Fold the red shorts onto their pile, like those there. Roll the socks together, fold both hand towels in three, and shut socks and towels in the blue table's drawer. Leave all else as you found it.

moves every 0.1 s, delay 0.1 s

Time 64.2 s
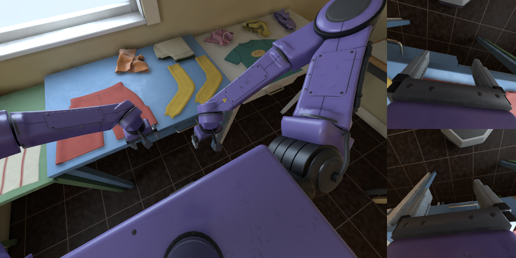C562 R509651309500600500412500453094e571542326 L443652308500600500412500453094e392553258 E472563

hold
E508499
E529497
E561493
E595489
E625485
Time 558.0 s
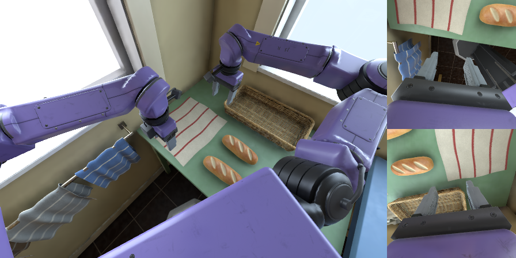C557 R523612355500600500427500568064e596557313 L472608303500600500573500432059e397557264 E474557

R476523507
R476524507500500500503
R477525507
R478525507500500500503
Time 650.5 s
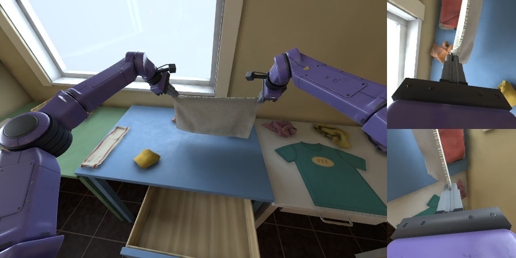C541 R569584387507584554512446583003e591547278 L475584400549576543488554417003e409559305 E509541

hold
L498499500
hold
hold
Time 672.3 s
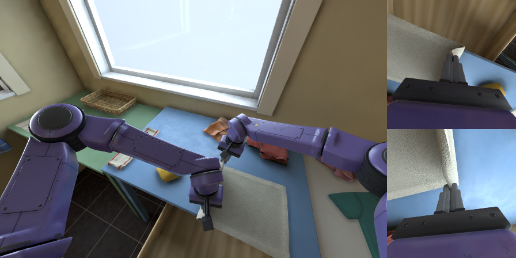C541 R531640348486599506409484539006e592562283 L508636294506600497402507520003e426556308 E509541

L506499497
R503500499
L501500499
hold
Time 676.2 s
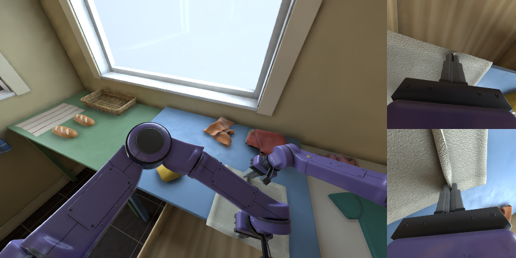C541 R556654337459590517418456536006e619575260 L536654281488599506404487523003e471564302 E509541

R507500497 L504502498499500499500
R508499496500500500524 L506501497498500497529
R510497495500500498500 L510500496497500493500
R512496494499500496504 L513499494496500490504
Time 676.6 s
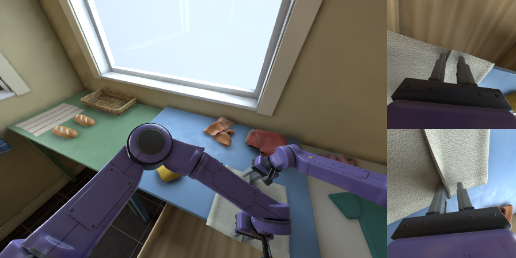C541 R558654336459590517418456536032e620575259 L537655281489599505403488523032e470566302 E509541

R516497493498500495500 L515499493495500488500
R519497492497500494500 L516498493494500487500
R522496490497500494500 L514495494495500488500
R522491490497500494506 L512490495495500490506
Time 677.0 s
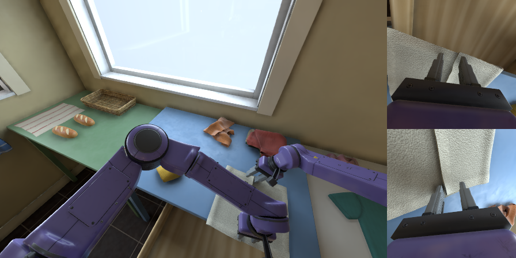C541 R564653334464592515415461537036e621573256 L542654279502600499403502523036e467569305 E509541

R522480490496500491500 L507479497497500493500
R522469490495500489500 L502468499
R522457491494500485500 L493455503500502500500
R520451491493500483500 L486449505501504503500
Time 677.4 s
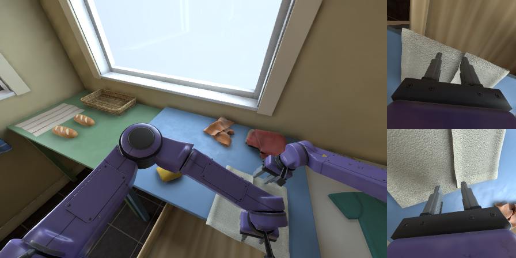C541 R571647331473596511412471538042e622568253 L544648278509599496403510523042e463566306 E509541

R514461493494500486500 L486459505502504503500
R508476496496500491503 L491476503501502502503
hold
hold
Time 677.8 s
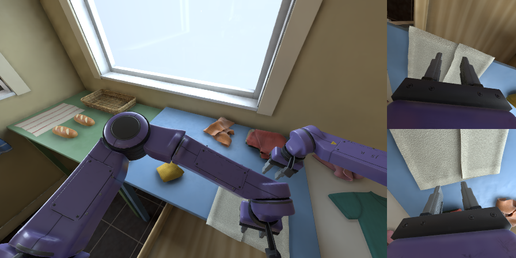C541 R575636329487599506409485539045e621562253 L541636279507600497404507526045e460559306 E509541

hold
hold
hold
hold
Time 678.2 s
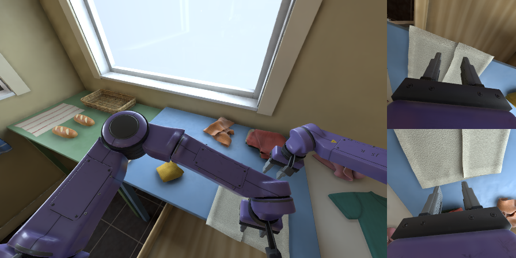C541 R575635329487599506409486539045e621562253 L541635279507600497404507526045e459559306 E509541

hold
R502499495500499499500 L493499503
R505498489499498499500 L486498506500499501500
R508496481499497497500 L475496511501498501500
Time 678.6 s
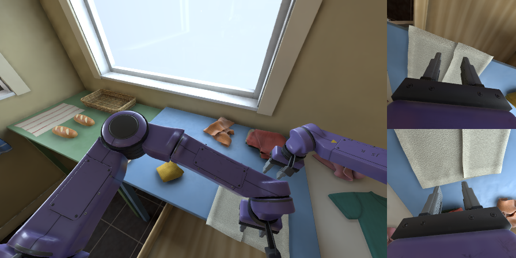C541 R576635327488599505409487539045e621562252 L539635280506600497404507526045e458559306 E509541

R510494475498496496500 L467495515501496502500
R510493471498495494500 L460495519501495502500
R509493468497495494500 L457495523501495503500
R505494468497494493500 L457495526501495503500
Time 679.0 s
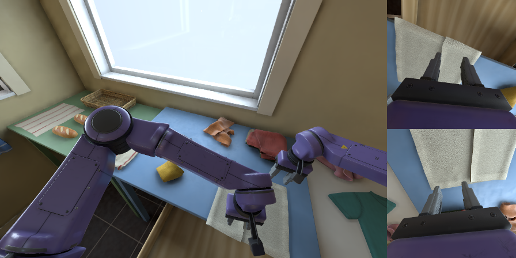C541 R579633319493600503406492534045e624561246 L528634286505600498402505521045e447557308 E509541

R502496469497494493500 L459496527501494503500
R496498471498493494500 L462496527500494503500
R491500473498492496500 L465497527500494503500
R483501476499490498500 L468498528500494503500
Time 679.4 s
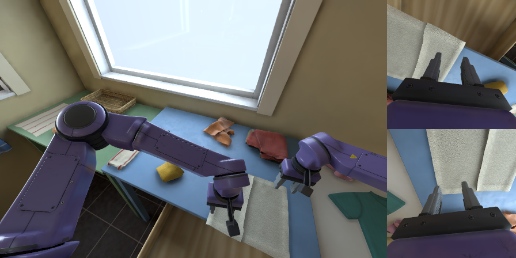C541 R579632310499600501404499528045e625561241 L516632294502600499401502515045e435555308 E509541

R477502478499490499500 L470499529501494502500
R471504480499489500500 L473500533501494502500
R467504482500490500500 L476500537501493501500
R465505485500490500500 L480501543500493501500
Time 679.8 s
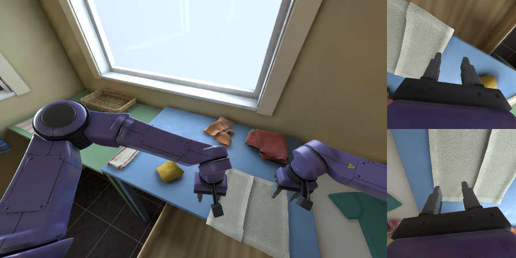C541 R571633303500600500401500516045e625561241 L507632304500600500400500509045e426554307 E509541

R465505489500490500500 L483502548500493500500
R467505492500490501500 L488502551500493500500
R468505495500491501500 L493503552500493500500
R469505497499493502500 L500503549501493500500
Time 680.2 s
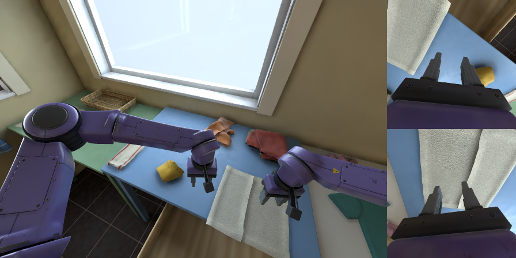C541 R560635300500600500400500506045e622558247 L502633320500600499400500501045e422556307 E509541

R468505498500493502500 L506503546501493501500
R468505499500494502500 L512504543501494501500
R467505500500493502500 L515505542500495502500
R467505501500494502500 L518506541500496502500
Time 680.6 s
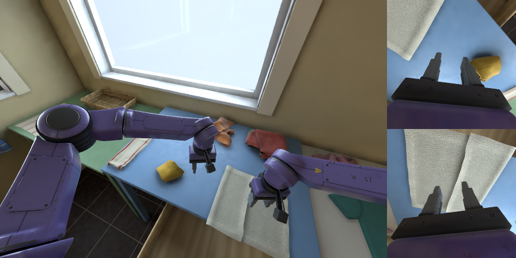C541 R551636299499600500400499499045e619556253 L504634332499600500400499494045e426557308 E509541

R466505503500494502500 L519507540500496502500
R465505504500494502500 L522509540501496502500
R465505506500494502500 L524509539501496502500
R466505508500494502500 L526510536501496502500
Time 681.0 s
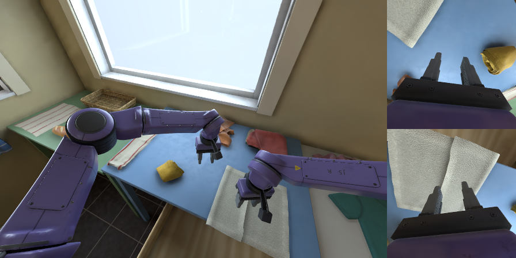C541 R539638301497600500400497492045e611555265 L511637347496600499401496489045e440562310 E509541

R469505508500494502500 L527509533501496501500
R474504507500495502500 L524508526
R480503506 L520506520500498500500
R487501503500498501500 L513504512
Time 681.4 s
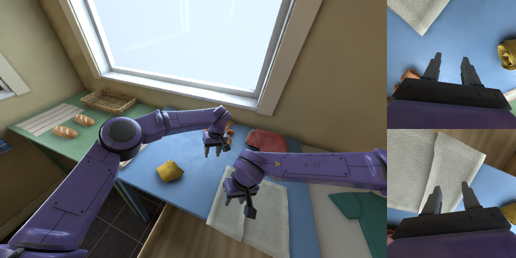C541 R530640303496600499401495486045e604555271 L518639356495600499401495486045e454568309 E509541

hold
R498500500
L501500500501500500500
hold
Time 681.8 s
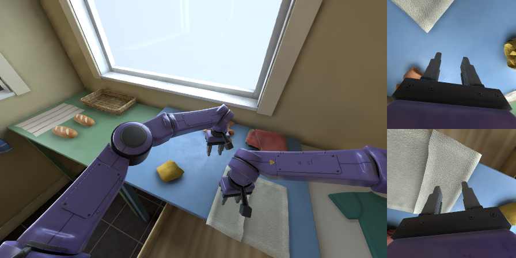C541 R528640303495600499401495485045e603555273 L520640358495600499401495485045e457570309 E509541

hold
hold
B500500497
B500500487
B500500473
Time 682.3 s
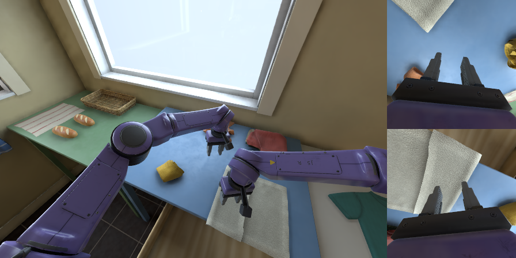C541 R529640303495600499401495485045e604555272 L520640358495600499401495485045e458569309 E509541

L502500499 B500500457
B500500445
R502500499 L503500499 B500500434
B500500427
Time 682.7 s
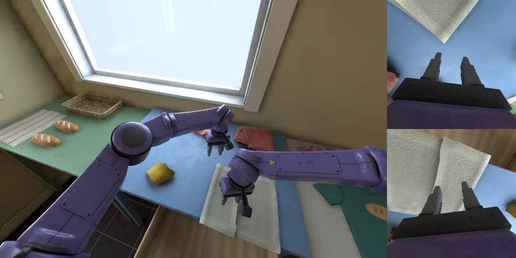C541 R529640303495600499401495485045e605555270 L521640358495600499401495485045e460569309 E509541

L501499499 B500500422
B500500421
B500500423
B500500427
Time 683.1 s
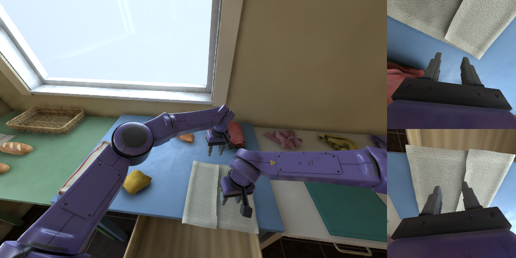C541 R529640303495600499401495485045e605555269 L521640358495600499401495485045e460569309 E509541

B500500435
L499500500 B500500445
B500500457
B500500471
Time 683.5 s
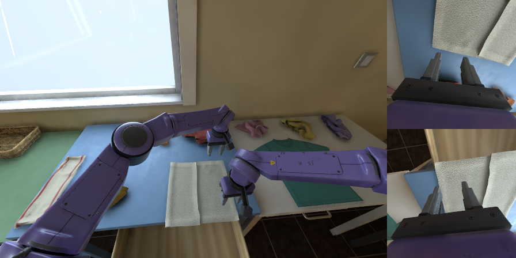C541 R529640303495600499401495485045e604555271 L521640358495600499401495485045e459569309 E509541

R499500501 L498500501 B500500486
R498500501 L497500501
hold
hold
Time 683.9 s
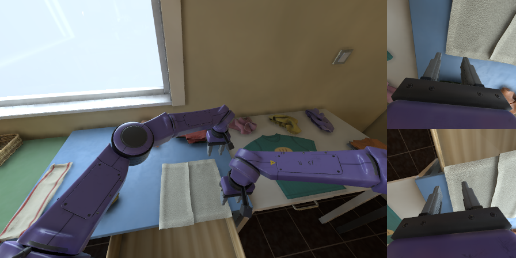C541 R529640303495600499401495485045e603555273 L520640358495600499401495485045e457569309 E509541

hold
hold
R500503500 L500503500
R500506500 L500506500
